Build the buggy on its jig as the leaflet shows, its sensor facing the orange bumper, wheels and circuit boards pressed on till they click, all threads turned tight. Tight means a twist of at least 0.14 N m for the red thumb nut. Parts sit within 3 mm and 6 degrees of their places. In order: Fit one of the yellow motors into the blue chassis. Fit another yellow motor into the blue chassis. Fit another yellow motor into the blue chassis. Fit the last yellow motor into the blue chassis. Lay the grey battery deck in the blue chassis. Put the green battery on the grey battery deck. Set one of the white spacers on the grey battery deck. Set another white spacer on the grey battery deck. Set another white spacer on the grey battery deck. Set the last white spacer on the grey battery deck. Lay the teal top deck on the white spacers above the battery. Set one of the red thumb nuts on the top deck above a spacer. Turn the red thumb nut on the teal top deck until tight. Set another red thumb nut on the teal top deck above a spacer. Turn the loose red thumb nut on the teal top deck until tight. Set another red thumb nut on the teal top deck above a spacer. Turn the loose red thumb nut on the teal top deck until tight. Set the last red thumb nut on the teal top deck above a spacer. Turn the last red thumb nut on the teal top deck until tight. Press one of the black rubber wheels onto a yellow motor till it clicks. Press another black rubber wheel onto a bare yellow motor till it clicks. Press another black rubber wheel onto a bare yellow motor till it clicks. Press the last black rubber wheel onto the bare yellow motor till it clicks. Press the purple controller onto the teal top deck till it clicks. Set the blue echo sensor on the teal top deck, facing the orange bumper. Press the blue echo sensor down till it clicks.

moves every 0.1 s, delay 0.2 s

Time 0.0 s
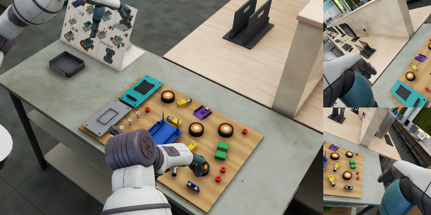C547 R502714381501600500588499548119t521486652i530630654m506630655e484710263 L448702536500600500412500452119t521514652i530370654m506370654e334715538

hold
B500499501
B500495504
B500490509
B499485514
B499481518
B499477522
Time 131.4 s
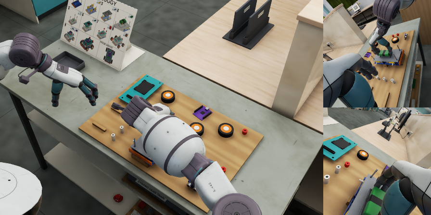C547 R490766465501600502561498579070t521512653i533602655m509603654e540712347 L418737475500600500401500488113t521508653i533375654m509375655e284719466

R499501499501500501500
R499502499
R500503500
R500503500
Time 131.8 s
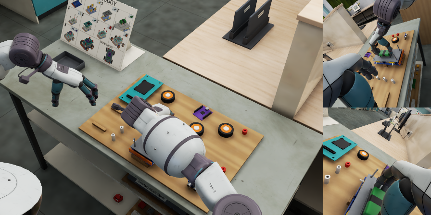C547 R490767465500600503561498579070t521512653i533602655m509603654e540713346 L418737475500600500401500488113t521508653i533375654m509375655e284719466

R500504500
R500504500
R500504500
R500500500
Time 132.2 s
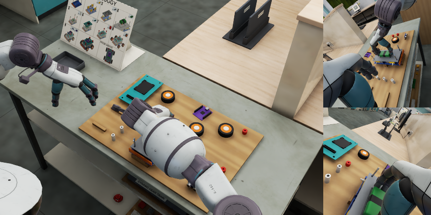C547 R490768465500600503561498579070t521512653i533602655m509603654e541713346 L418737475500600500401500488113t521508653i533375654m509375655e284719466

R500498500
hold
hold
hold
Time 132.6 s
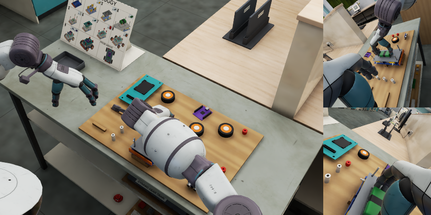C547 R490768465500600503561498579070t521512653i533603655m509603655e541714347 L418737475500600500401500488113t521508653i533375654m509375655e284719466

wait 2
R500500500
R501501501
R501501500
R501501499
R500501498
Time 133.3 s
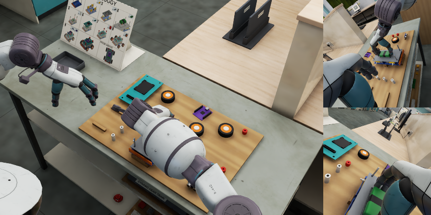C547 R490768465500600503561498579070t521512653i533603655m509603655e541714347 L418737475500600500401500488113t521508653i533375654m509375655e284719466

R499502499
hold
R498502500
hold
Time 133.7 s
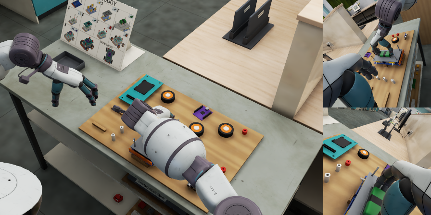C547 R490769465500600503561498579070t521512653i533603655m509603655e541714346 L418737475500600500401500488113t521508653i533375654m509375655e284719466

R498501501
R499501501
R500502501
R501501500
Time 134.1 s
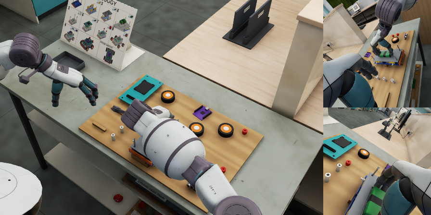C547 R490769465500600503561497579070t521512653i533603655m509603654e541714347 L418737475500600500401500488113t521508653i533375654m509375655e284719466

Rt502515499i500492499m499493499
hold
hold
R500500500t501511500i500495500m499495500
Rt500503500i500498500m500498500
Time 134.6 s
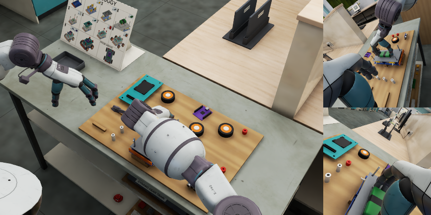C547 R490769465500600503561497579070t522512653i534602654m509603654e541714347 L418737475500600500401500488113t521508653i533375654m509375655e284719466

R500501499t500499500i500501500m500501500
hold
Rt500499500i500501500m500501500
Rt500499500i500501500m500501500
Rt500497500i500503500m500503500
Rt500494500i500507500m500507500
Rt500495500i500505500m500507500
Rt500498500m500503500
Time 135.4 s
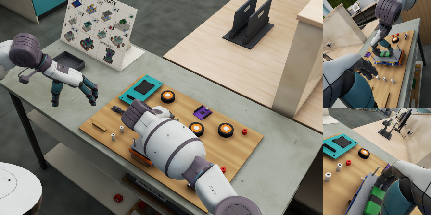C547 R490769465500600503561498579077t522509653i534606655m509606654e541715347 L418737475500600500401500488113t521508653i533375654m509375655e284719466

hold
hold
R501496500 L503502501
R500491500 L506505502500501500500t500499500i500503501m500501500
R500483501 L513510505500503500500t500495500i500507501m500505500
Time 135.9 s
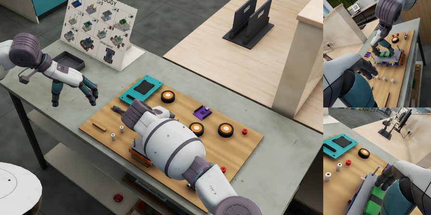C547 R490769465500600503561498579085t521506653i534610655m509611654e541715347 L418737475500600500401500488113t521508653i533375654m509375655e284719466

R500476500 L518515507500504499500t500492500i500510500m500508500
R503471494500498500500e501486491 L524519509500505499500t500490500i500511500m500510500
R506471485500495500500e504484481 L526521509500505499500t500490500i501510500m500511500
R511473473500491499500 L529522509500506499500t500489500i501510500m500511500
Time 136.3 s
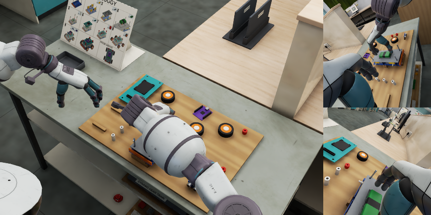C547 R490763465500600503561498579085t521506653i534610655m509611655e540712346 L423740477500600500400500492102t521504654i533382655m509380655e288719468

R515475462499488500500 L529522509500506499500t500489500i500510500m500511500
R519477452499485500500 L529523510500506499500t500490500i500510500m500511500e522504511
R521478447499483500500 L528522510501506498500t500491500i500511500m500511500e523504510
R522478445499482500500 L528522510501506498500t500491500i500511500m500511500e524506510
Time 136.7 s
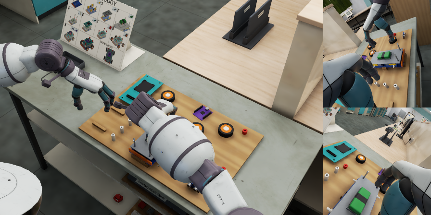C547 R494752455501600503552497585085t521506653i534610655m509611655e544708333 L434750481501600500400501500076t521490654i534395655m509394655e298721473

R522478445499482501500 L527522510500505499500t500491500i500511500m500511500e525507510
R522478446498482501500 L528523510500505499500t500491500i500511500m500511500e524507509
R522478446498482501500 L528523510500505499500t500490500i500506500m500511500
R522477446499482500500 L527522510501506499500t500490500i500506500m500506500
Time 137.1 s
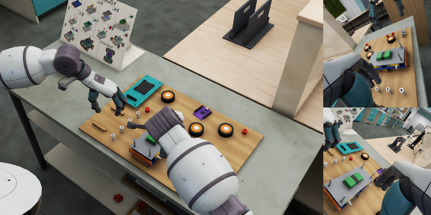C547 R503742432501600502529498596085t521506653i534610655m509611655e549710305 L446759485503600499400503509051t521479654i534409655m509408655e308723478

R522479446499482500500 L526522510501506499500t500498500i500502500m500501500
R520481452498484501500 L523517509500505498500t500496499i500506499m500503499
R517485459498487501500 L518515507500503499500t500499500i500502500m500502500
R511496472498491501500 L511514504t500495500
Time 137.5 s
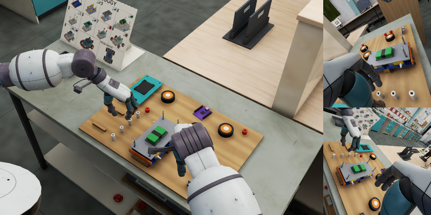C547 R513732407501600502500498600085t521506653i534610655m509611655e548715275 L459769489504600499402504518032t521470654i534417655m509416655e322729482

R507508483499494500500 L505514502500501500500t501494499i499503499m500502499e503503501
R503516492e497505489 L501508501t500499500i500500499m500501500
R501516497e498503492 Lt500499500i500499500
R500509500
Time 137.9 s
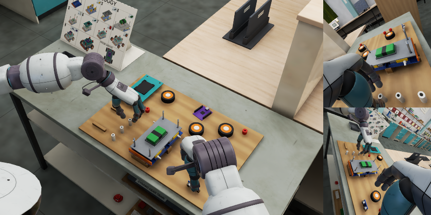C547 R517732396501600501488500599085t521506653i534610655m509611655e546719267 L463775491504600499402505521024t522464653i533421654m509420654e325730483

hold
L500501500
hold
hold
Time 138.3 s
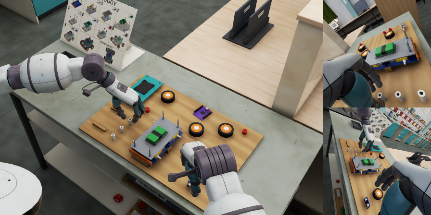C547 R517735396501600500488500599085t521506653i534610655m509611655e546719266 L463775491505600499402505521025t522465653i534419655m509420655e325730483

hold
L500506500
L500512500
L500516500501500500500
L500514500
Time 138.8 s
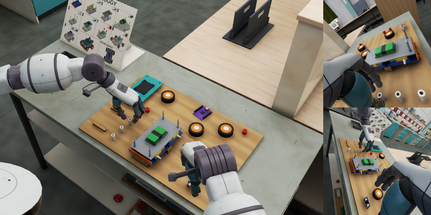C547 R517735396501600500488500599085t521506653i534610655m509611655e546719266 L463776491505600499402505521025t522464653i534419655m509420655e325731483

L500509500
hold
hold
Lt500499500i500502500m500502500
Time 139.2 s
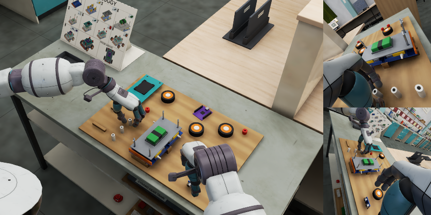C547 R517735396501600500488500599085t521506653i534610655m509611655e546719266 L463782491505600500402505521025t522464653i534419655m509420655e324733483

Lt500495500i500505500m500505500
Li500505500m500505500
Lt500495500i500505500m500505500
Lt500496500i500505500m500506500
Lt499496500i500505500m500505500
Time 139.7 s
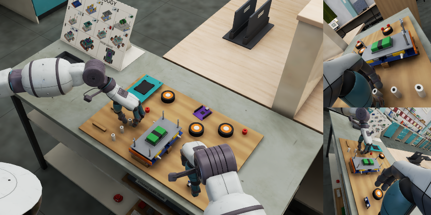C547 R517735396501600500488500599085t521506653i534610655m509611655e546719266 L463782491505600500402505521017t522461653i534423655m509424655e324733483

Lt499496500i500506500m500506500
Lt500496500i500506500m500506500
Lt500495500i500506500m500506500
Lt500498499i500501499m500501499
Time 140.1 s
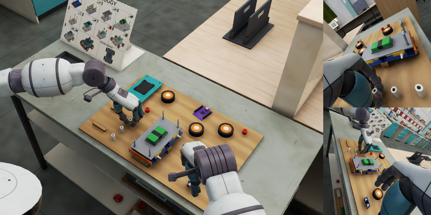C547 R517735396501600500488500599085t521506653i534610655m509611655e546719266 L463782491505600500402505521006t521456653i534430655m509431655e324733483

Lt501494498i499502499m499502498
Lt501491497i499503498m499503497
Lt501490497m499504498
Li499505498m500504498
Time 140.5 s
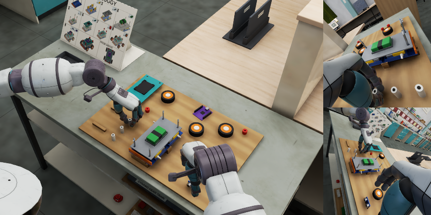C547 R517735396501600500488500599085t521506653i534610655m509611655e546719266 L463782491505600500402505521003t521455653i534431655m509432655e324733483

Lt501494498i499504499m500503499
hold
hold
L500492500m500502499
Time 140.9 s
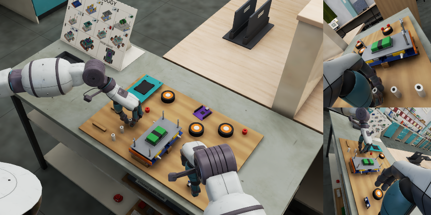C547 R517735396501600500488500599085t521506653i534610655m509611655e546719266 L463782491505600500402505521001t521454653i534431655m509433654e324733483

L501484500e500491500
L506477499500497499500
L514475498500492500500
L528473497500486500500
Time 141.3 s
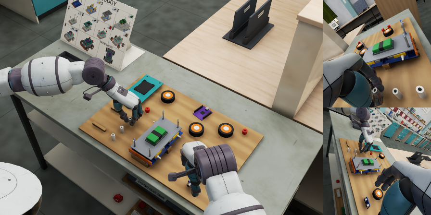C547 R517735396501600500488500599085t521506653i534610655m509611654e546719266 L463778491505600500402505521002t521454653i534431655m509433654e324732483

L541472495500480500500e532474503
L550469494500476500500
L554466493501474500500t500493498i499505498
L548471494501476500500t500492498i499506498
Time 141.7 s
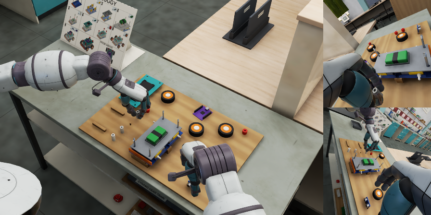C547 R517735396501600500488500599085t521506653i534610655m509611655e546719266 L474768490505600500400505502002t521454653i534431655m509433654e333724484

L539477495502480500500t501491498m500503499e541473496
L525490498502487500500
L513500498501493499500i498505498
L504505500i498506498
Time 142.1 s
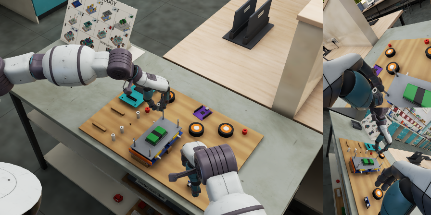C547 R517735396501600500488500599085t521506653i534610655m509611655e546718266 L495755487503600502406504467001t521454653i534432655m509433654e354711483

Lt501495499i498505498m500501500
hold
hold
hold
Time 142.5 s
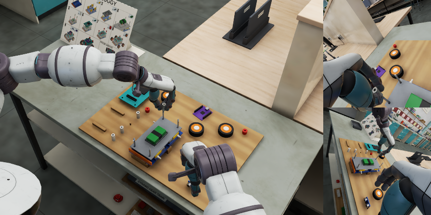C547 R517735396501600500488500599085t521506653i534610655m509611655e546718266 L497756487504600502407504463000t521453653i534431655m509434654e355711483

L498501499500500498500
R500500500 L496501499499500496500
L497502500
L498503501
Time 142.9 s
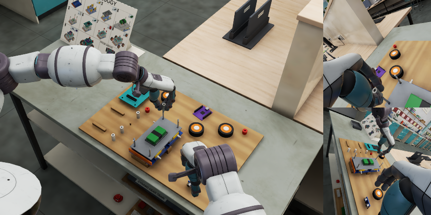C547 R517735396501600500488500599085t521506653i534610655m509611655e546718266 L496756487506600502407506463001t520454653i534431655m509434654e353712483

L500504500
L501505500
L500504500
L500503500
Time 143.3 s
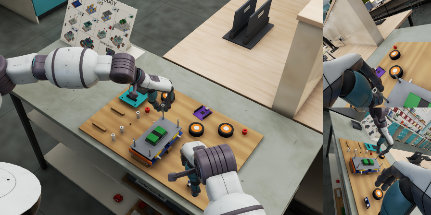C547 R517735396501600500488500599085t521506653i534610655m509611655e546718266 L496757487507600502407507463001t520454653i534431655m509434654e352713483

L500502500
hold
Lt502494498m500499500
hold
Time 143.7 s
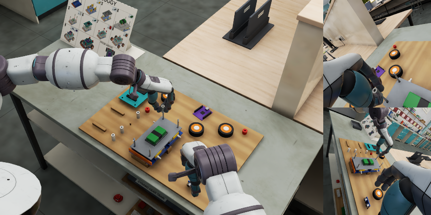C547 R517735396501600500488500599085t521506653i534610655m509611655e546718266 L496758487507600502407507463001t520454653i534431655m509434654e352714483

hold
L500503500
L500508500
L500515500
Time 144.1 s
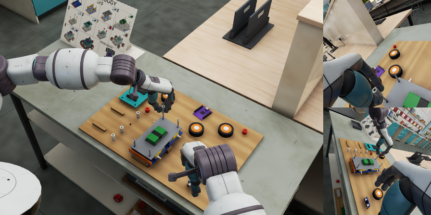C547 R517735396501600500488500599085t521506653i534610655m509611655e546718266 L496759487507600502407507463001t521453653i534431655m509433654e352714483

L500519501499500499500
L500519501e499506501
L500515500e498505501
L500510499e499504501
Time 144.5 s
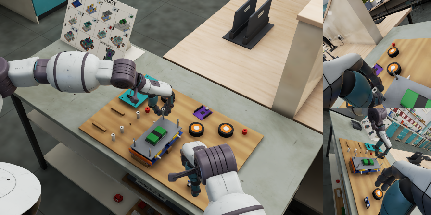C547 R517735396501600500488500599085t521506653i534610655m509611655e546719266 L496765487508600501407508463001t521453653i534431655m509433654e352717484

L500506500
hold
L500500500
hold
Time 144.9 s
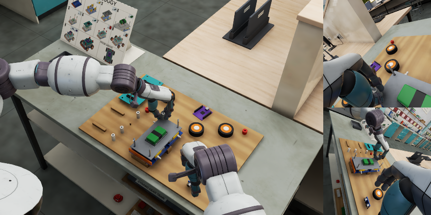C547 R517735396501600500488500599085t521506653i534610655m509611655e546720266 L496769487508600501407508463001t521453653i534431655m509433654e352719484

hold
Lt502496499i499505498
Lt501499500i500502500
Lt500501500i500499500
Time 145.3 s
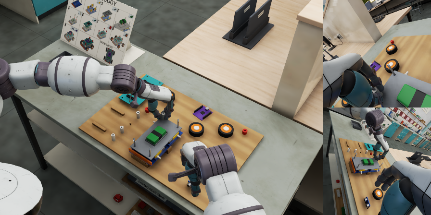C547 R517735396501600500488500599085t521506653i534610655m509611655e546720266 L496769487508600501407508463001t521453653i534431655m509433654e352719484

L500499500m500499500
Lt500501500i499499500m500498500
Lt500501500i500499500
Lt500503500i500497500m500496500
